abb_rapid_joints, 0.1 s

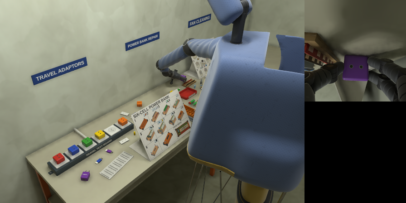R joints 67 54 -121 36 -61 -27 107, 581 -1112 33, -29 -79 -54, 94 -33 -1, 43, tips 0 -32 176, 15 34 178, -15 34 178. Torso joints 917. Base. Camera -34 938 1134, 34 -77 -54, -92 -40 -1
MoveAbsJ [66.6,54.0,-121.2,35.9,-61.2,-27.3,107.3], vmax, fine, tool0;
g_MoveTo 42.8;
Set_thumb [0.0,-31.7,175.6];
Set_index [15.2,33.5,177.8];
Set_middle [-15.2,33.7,177.7];
Set_torso [916.6];
Set_base [0.0,0.0,0.0];

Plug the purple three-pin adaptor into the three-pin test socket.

MoveAbsJ [70.6,56.8,-121.9,40.9,-63.4,-29.5,107.9], vmax, fine, tool0;
g_MoveTo 28.0;
Set_thumb [0.0,6.0,158.2];
Set_index [15.2,0.5,165.8];
Set_middle [-15.2,1.7,166.7];
